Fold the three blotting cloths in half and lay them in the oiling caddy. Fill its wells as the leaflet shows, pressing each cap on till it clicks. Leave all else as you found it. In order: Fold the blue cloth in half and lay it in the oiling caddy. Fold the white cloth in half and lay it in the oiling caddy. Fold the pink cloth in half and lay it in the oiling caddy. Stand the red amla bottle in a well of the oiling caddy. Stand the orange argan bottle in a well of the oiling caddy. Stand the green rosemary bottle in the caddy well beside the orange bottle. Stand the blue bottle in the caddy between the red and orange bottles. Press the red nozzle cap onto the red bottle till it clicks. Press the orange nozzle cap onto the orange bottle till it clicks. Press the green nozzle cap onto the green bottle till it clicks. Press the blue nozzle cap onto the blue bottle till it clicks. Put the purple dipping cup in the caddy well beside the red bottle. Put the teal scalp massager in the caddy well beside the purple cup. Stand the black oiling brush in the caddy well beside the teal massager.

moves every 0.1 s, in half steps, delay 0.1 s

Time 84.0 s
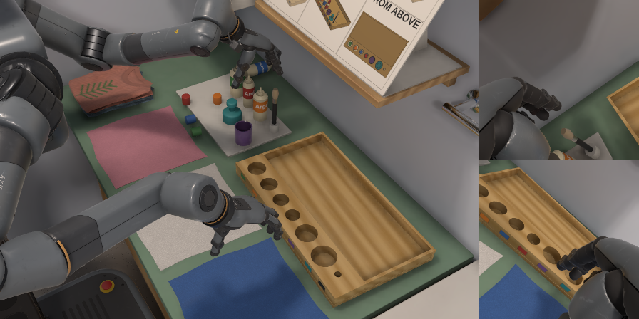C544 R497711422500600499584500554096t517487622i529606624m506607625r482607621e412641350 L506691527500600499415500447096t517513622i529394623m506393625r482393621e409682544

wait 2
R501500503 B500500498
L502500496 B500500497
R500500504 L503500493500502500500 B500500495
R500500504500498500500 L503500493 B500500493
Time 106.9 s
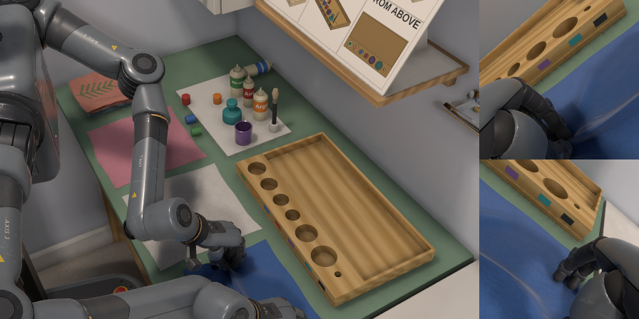C544 R511744388501600500588499547065t517506623i527585624m506590624r484584621e418655342 L487745428500600500412500452000t519456621i525441623m506450625r487450621e443673502

Rt501507500i500498500m500494500r500498500
Rt501508500i500498500m500492500
Rr500498500
Rt501509500i500497500m500492500r500498500
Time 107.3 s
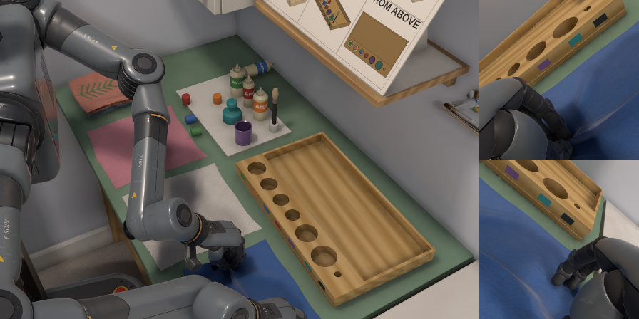C544 R511744388501600500588499547058t517510624i527580624m506590624r484580621e418655342 L487745428500600500412500453000t519456621i525441623m506450625r487450621e443673502

Rt501508500i500497500r500497500
Rt500508499i500497500m500493500
Rt500509499i500497500m500493500r500497500
Ri500497500r500497500
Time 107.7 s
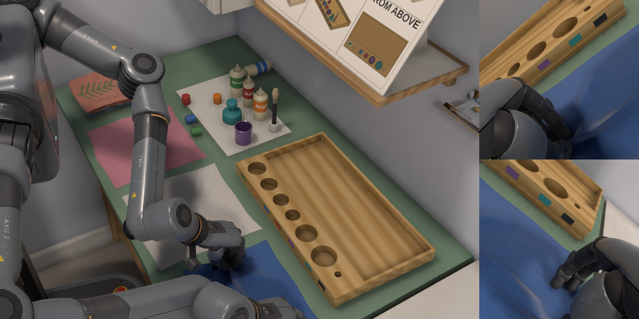C544 R511744388501600500588500547051t517513624i526576624m506586624r485578621e419654342 L487745428500600500412500453000t519456621i525441623m506450625r487450621e443673502

Rt501507500i500497500m500492500r500496500
Ri500497500
Rt501505499i500497499m500492499r500497500
Ri500498500r500497500
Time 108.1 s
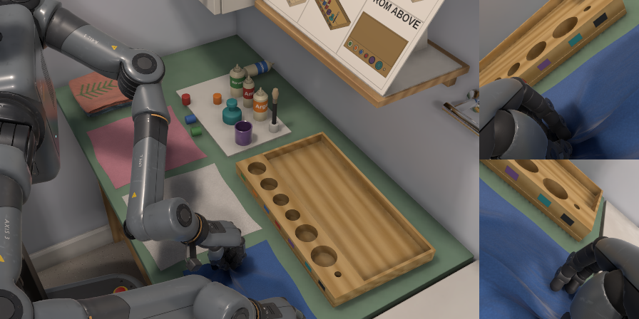C544 R511744388501600500588499548040t517521623i526572624m506582625r485573621e418655342 L487745428500600500412500452000t519456621i525441623m506450625r487450621e443673502

Rt500502500r500497500
R498506499t501511498i500495499m500493499
Rt502524494i499488497m500490499r500498500
Rt504534488i499481495m500488498r500498500
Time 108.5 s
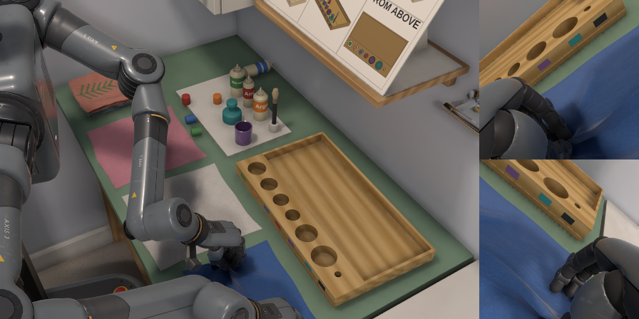C544 R511744388500600500588500547034t517522623i526570624m506577624r485570621e418654342 L487745428500600500412500453000t519456621i525441623m506450625r487450621e443673502

Rt503530489i499484495m500489498r500496500
Ri499488496m500489498r500495500
Rt502514494i499487496m500491498r501494500
Rt502515493i499485495m500491498r501494500
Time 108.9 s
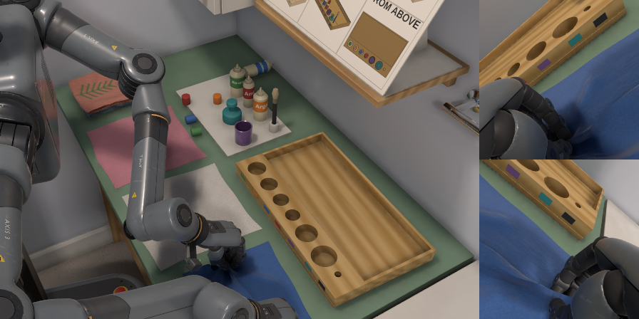C544 R511744388500600500588500547002t518545617i525559622m506568623r486567621e418655342 L487745428500600500412500453000t519456621i525441623m506450625r487450621e443673502

R501502498t502516493i499484495m500492498r500495500
Rt502517492i499483494m500492498r500496500
Rt503518492i499482494m500491498r500497500
Rt503518491i498481493r500497500
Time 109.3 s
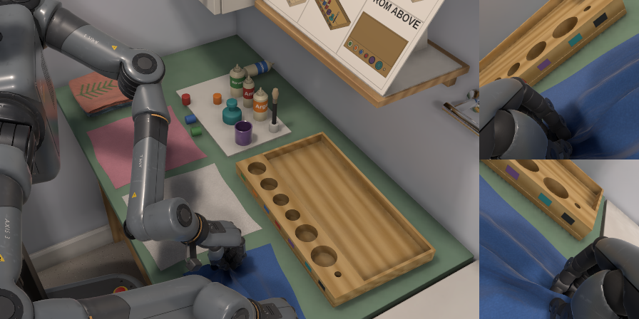C544 R511744388500600500588500547000t518547618i525559623m506562623r486560621e419654342 L487745428500600500412500453000t519456621i525441623m506450625r487450621e443673502

Rt503519490m500491497r500497500
Rt503520489i498479491m500491497r500496500
hold
R499502497 L500500500
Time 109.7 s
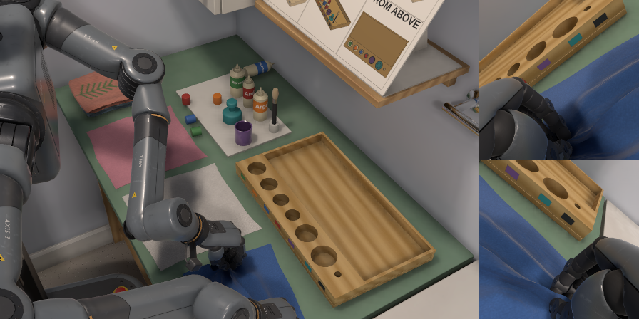C544 R511744388500600500588500547000t518547618i525559624m506559623r487556621e419654342 L487745428500600500412500452000t519456621i525441623m506450625r487450621e443673502

R499498497t503521489 L500494500
R499490497i498479491m500492497 L500486500
R498484499r500499500 L500478500
R499476502t503521489i498478491m500492497 L500472500e509480504
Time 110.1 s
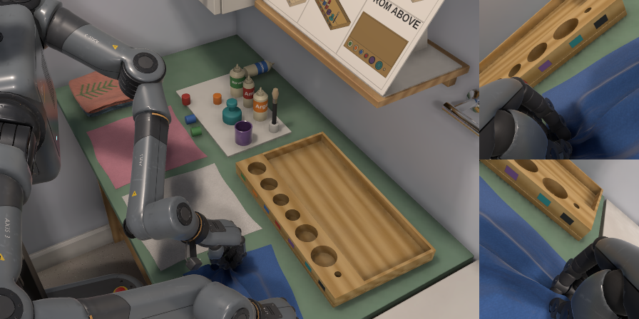C544 R511743388500600500588500547000t518547619i525559624m506558623r487555621e419653342 L487743428500600500412500453000t519456621i525441623m506450625r487450621e443673503

R500472500m500492497 L500466500e514466502
R501470498t503522488m500491496r500499500 L501462498e515458500
R500468500t503523488i498477490r500499500 L501462498e515454500
R500468500 L500462500t503472485e513462501
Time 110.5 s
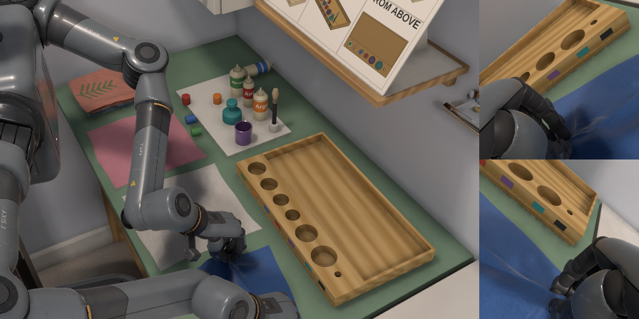C544 R511737388500600500588500547000t518546619i525558625m506558624r487554621e419646342 L487736428500600500412500453000t519456621i525441623m506450625r487450621e446666503

R500470500r500499500 L500462500e510466502
R500468500m500491496r500499500 L502462501e510462498
R500468500t504524487 L502462501i499516493r500501500e508462501
R502468501i498476489r500499500 L502462501e507462505
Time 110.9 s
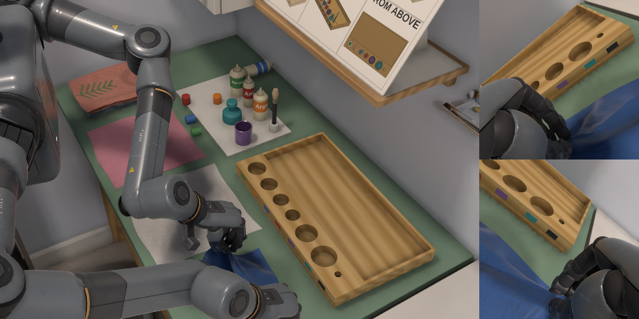C544 R511730388500600500588500547000t518547620i525558625m506558624r487552621e420637343 L487728428500600500412500453000t519456621i525441623m506450626r487450621e448657504

R504468502 L504464502t503472484e506460500
R506468502m500490496 L505464504e506454502
R507468505e494498500 L505462504e502450501
R507468505 L506462502e503456499
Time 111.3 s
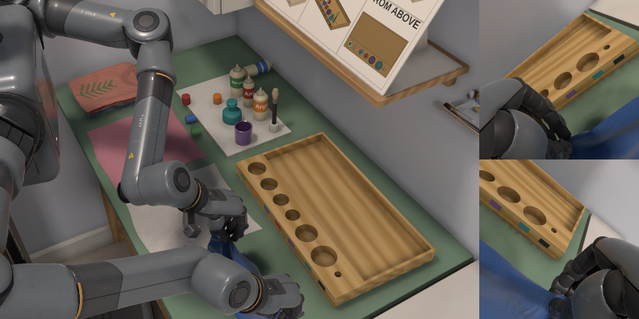C544 R512723388500600500588500547000t518547620i525559625m506557624r487552621e417636342 L488720429500600500412500453000t519456621i525441623m506450626r487451621e450648504

R508468506 L507462505
R508472506r500499500 L508466506
R507476505 L507472505e500478504
R505480504 L505478504e499470497
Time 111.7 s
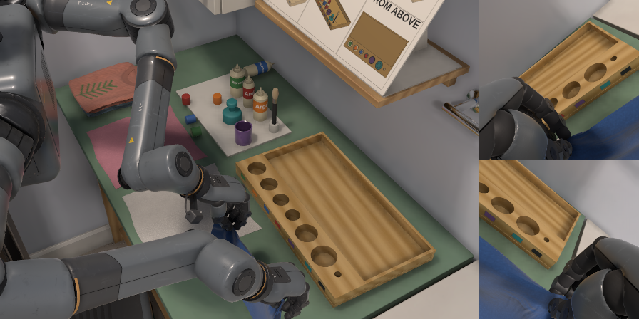C544 R513717390500600500588500548000t518547620i525559625m506557624r487551621e416636342 L489712430500600500412500453000t519456621i525441623m506450626r487451621e450641505

R504486502 L503484503e498472499
R504492502 L502490501e498482499
R502496501
hold
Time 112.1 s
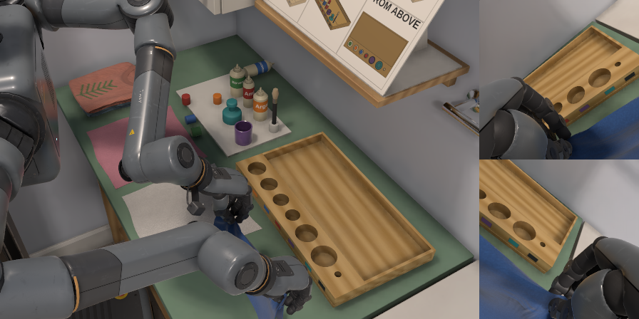C544 R514713390500600500588500548000t518547620i525559625m506557624r487551621e416636342 L490709430500600500412500453000t519456621i525441623m506450626r487451621e450636505

hold
hold
hold
hold
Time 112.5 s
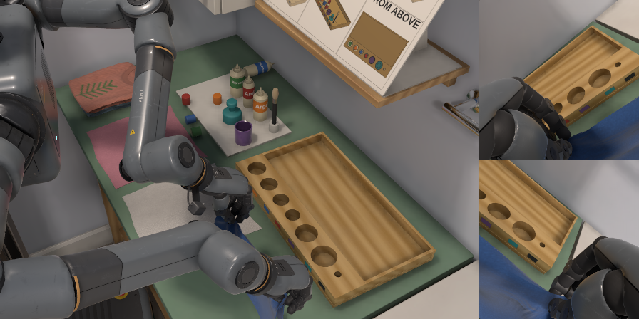C544 R514713390500600500588500548000t518547620i525559625m506557624r487551621e416636342 L490709430500600500412500453000t519456621i525441623m506450626r487451621e450636505

hold
hold
hold
hold
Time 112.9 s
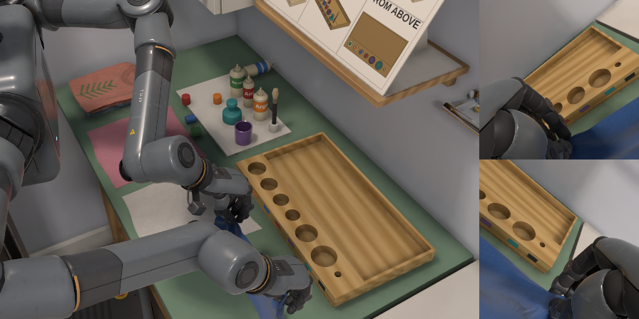C544 R514713390500600500588500548000t518547620i525559625m506557624r487551621e416636342 L490709430500600500412500453000t519456621i525441623m506450626r487451621e450636505

hold
hold
Le502516505
Le505546513
L499502502e503570514
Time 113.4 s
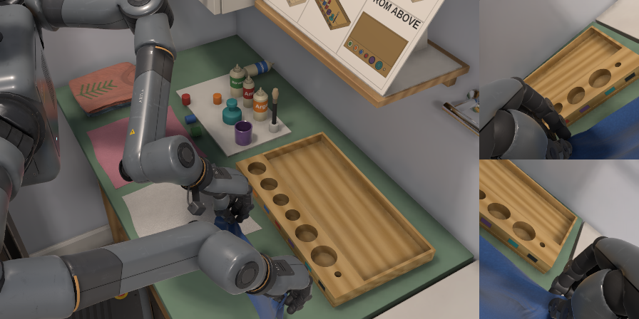C544 R514713390500600500588500548000t518547620i525559625m506557624r487551621e416636342 L490708430500600500412500453000t519456621i525441623m506450626r487451621e450637505

Re500502500 L499504502e499578513
Le494578504
L499502502e489580500
Le484574498
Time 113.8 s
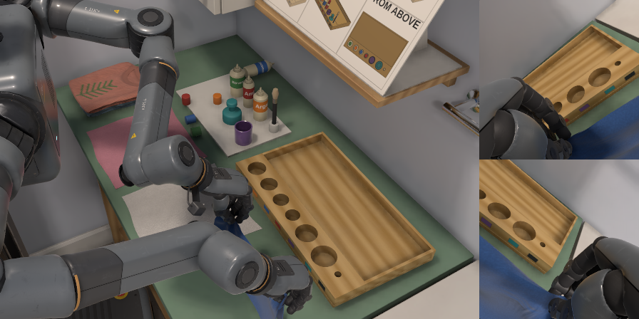C544 R514714390500600500588500548000t518547620i525559625m506557624r487551621e416636342 L490709430499600500412499453000t519456621i525441623m506450626r487451621e450653508

L497504501e480572492
Le477566488
Le483544489
hold
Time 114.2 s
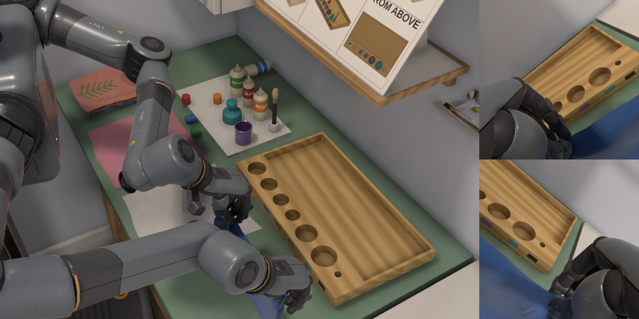C544 R514713390500600500588500548000t518547620i525559625m506557624r487551621e416636342 L490708430500600500412499452000t519456621i525441623m506450626r487451621e446669507

hold
hold
hold
hold
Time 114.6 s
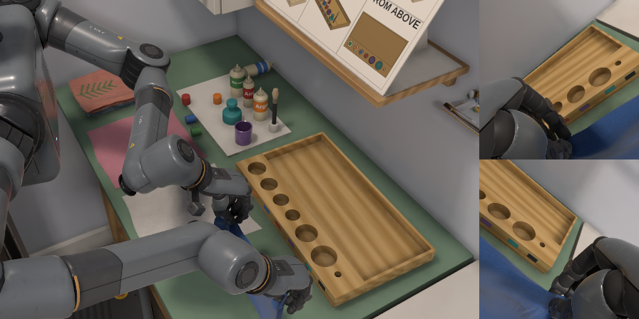C544 R514713390500600500588500548000t518547620i525559625m506557624r487551621e416636342 L490708430500600500412500452000t519456621i525441623m506450626r487451621e445671506

hold
hold
hold
R499498502 L501500503
R501498509 L502498510501500498500
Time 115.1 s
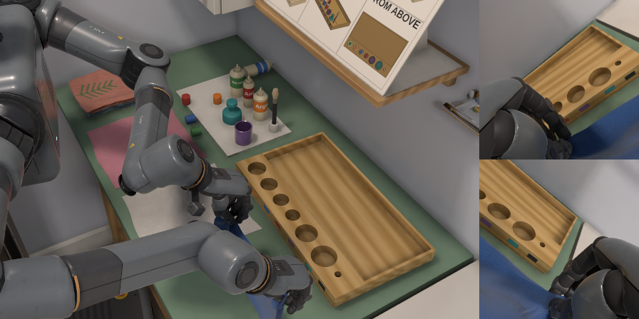C544 R514713390500600500588500548000t518547620i525559625m506557624r487551621e416636342 L490708430500600500412500452000t519456621i525441623m506450626r487451621e445671506

R504496517501500498500 L504496517503500497500e507488516
R506494526502500494500 L506496526504500495500e513476527
R510494534503500493500 L510494534502500494500e515472537
R512494544503500493500 L512490544503500493500e518462546
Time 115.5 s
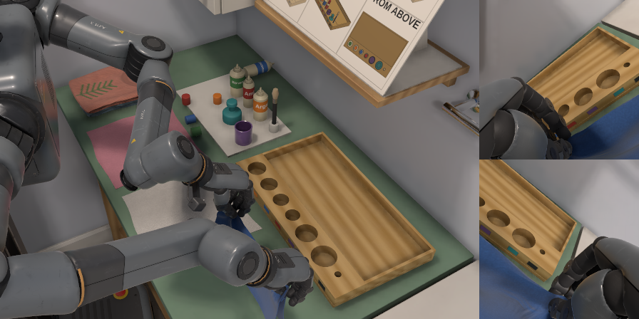C544 R515713394502600501588498547000t518547620i525559625m506557624r487551621e418635342 L491708434502600502412503453000t519456621i525441623m506450626r487451621e446668510

R514492551506502492500 L516490550504500491500e518448551
R517492553506502490500 L517490553506500492500e514444549
R518490551505502489500 L517490553505502493500e511440546
R520490547504502491500 L518492551505502493500e506446544
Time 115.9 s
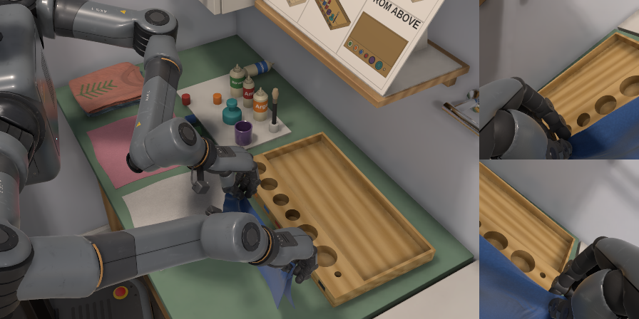C544 R519711406509599504588490546000t518547620i525558625m506557624r487551621e424629346 L495706446510599505412511453000t519456621i525441623m506450626r487451621e450658520

R518494544506500492500 L521492550506500492500
R518498546506500492500 L521494550506500492500
R518498546506500492500 L521496550506500492500
R522496546506502490500e536498523 L521496548506500492500e494488536
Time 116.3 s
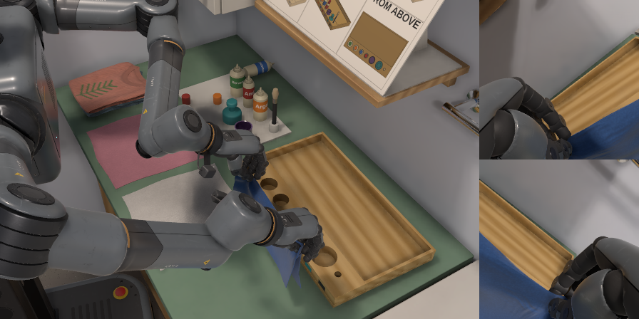C544 R524710417516598507587482546000t518547620i525558625m506557624r487551621e434621353 L500705457516598509413518454000t519456621i525441623m506450626r487451621e451651529

R525496545506502490500e540492529 L523496549504500491500e494486534
R527496546506500492500e541488536 L526498547505500489500
R527498544506502492500e540488540 L526500547506502492500
R530498543506502490500e539488542 L527498546506502492500
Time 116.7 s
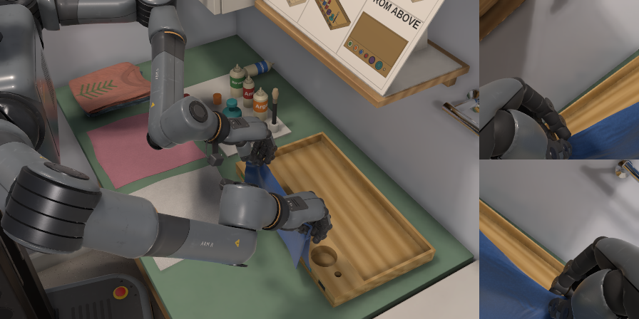C544 R529709427523597511586475545000t518547620i524558625m506557624r487551621e443619360 L506704468523596512414526456000t519456621i525441623m506450626r487451621e449648537

R529498540506502490500e535490540 L526498541506500492500
R518498525e522494526 L517500527503500493500
R506498507e507498509 L506500511502500496500
hold
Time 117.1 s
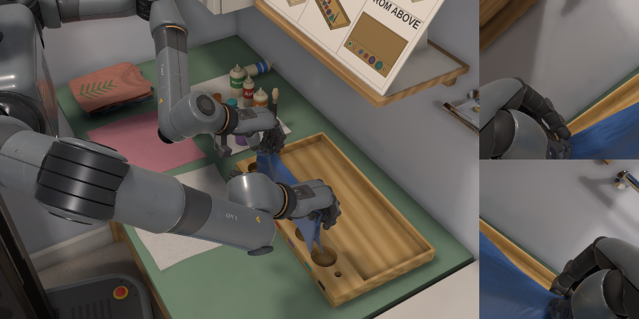C544 R534709435528595514585469543000t518547620i524558625m506557624r487551621e450617368 L511704475528595514416532457000t519455621i525441623m506450626r487451621e448647542

hold
hold
hold
hold
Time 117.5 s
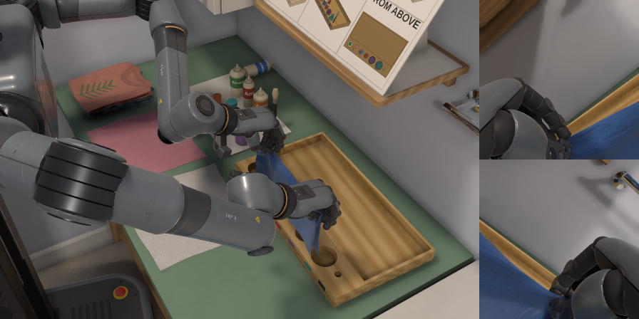C544 R534709434528595514585468543000t518547620i524558625m506557624r487551621e450617368 L511704475529595515416532457000t519455621i525441623m506450626r487451621e448647542

hold
hold
hold
hold
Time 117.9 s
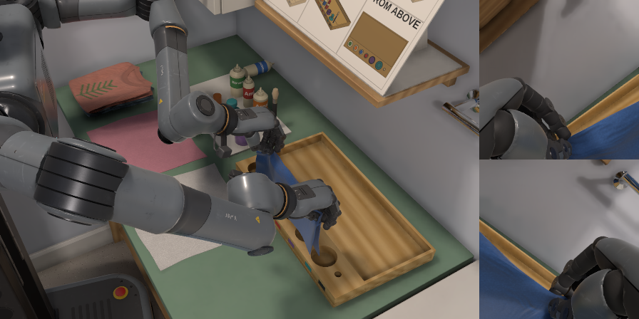C544 R534709434528595514585468543000t518547620i524558625m506557624r487551621e450617368 L511704475529595515416532457000t519455621i525441623m506450626r487451621e448647542

hold
hold
hold
hold
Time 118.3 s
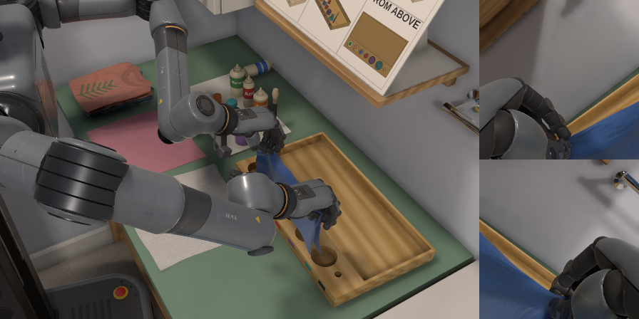C544 R534709434528595514585468543000t518547620i524558625m506557624r487551621e450617368 L511704475529595515416532457000t519455621i525441623m506450626r487451621e448647542

hold
hold
hold
hold
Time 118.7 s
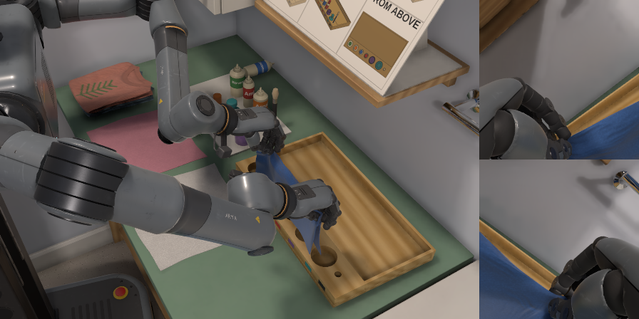C544 R534709434528595514585468543000t518547620i524558625m506557624r487551621e450617368 L511704475529595515416532457000t519455621i525441623m506450626r487451621e448647542

hold
hold
hold
hold
Le499512502
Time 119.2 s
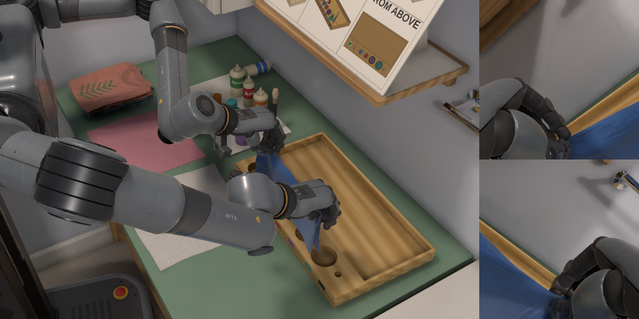C544 R534709434528595514585468543000t518547620i524558625m506557624r487551621e450617368 L511704475529595515416532457000t519455621i525441623m506450626r487451621e448647542

Le493548506
L498500499e486578507
L499502502e484580502
L499504502e479580498
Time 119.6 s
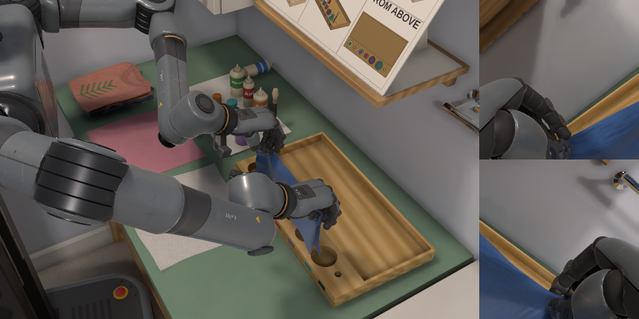C544 R534709434528595514585468543000t518547620i524558625m506557624r487551621e450617368 L511704475528595515416532457000t519455621i525441623m506450626r487451621e447656543

Le476582490
Le474578485
R500500500 L497502501502500501500e472574480
Le471568477
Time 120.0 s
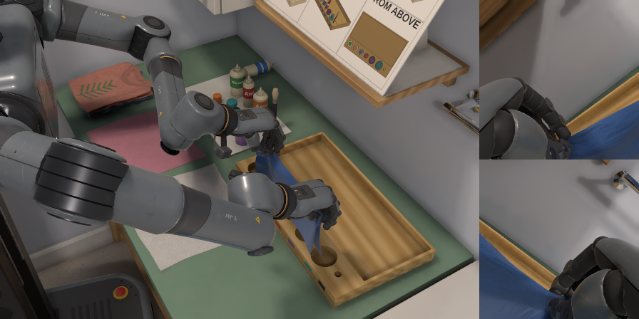C544 R534709434528595514585468543000t518547620i524558625m506557624r487551621e450617368 L511704475528595514416532457000t519455621i525441623m506450626r487451621e442674541

L499502502e481544483
hold
hold
hold
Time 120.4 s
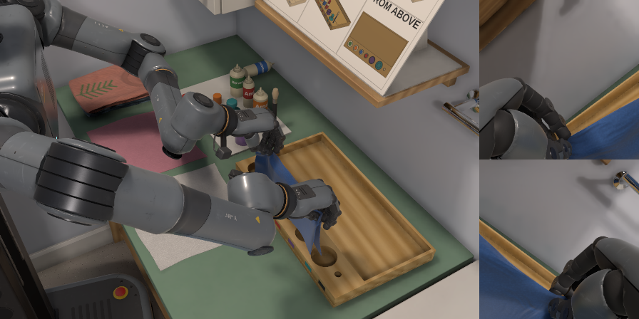C544 R534709434528595514585468543000t518547620i524558625m506557624r487551621e450617368 L511704475528595515416532457000t519455621i525441623m506450626r487451621e437683538

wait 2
R495500496 L495500496
R489502491 L489500491
R482502486 L482502486499500502500
R477502482499500502500 L477502482
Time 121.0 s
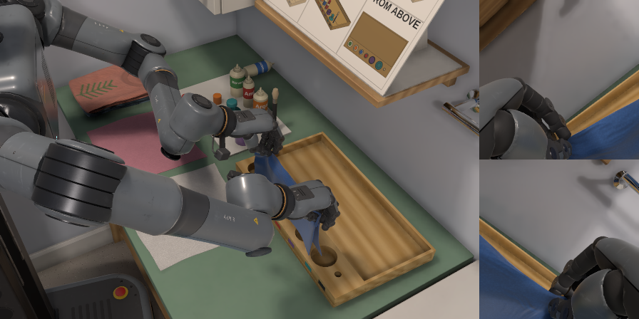C544 R533709434528595514585469543000t518547620i524558625m506557624r487551621e449617367 L510704474528595515416532457000t519455621i525441623m506450626r487451621e437684537

R471502477498498504500 L471504477499500502500
R466504473 L466504473498500504500
R465504470498500504500e471496475 L465504470498500504500
R465504470 L465504470498500504500
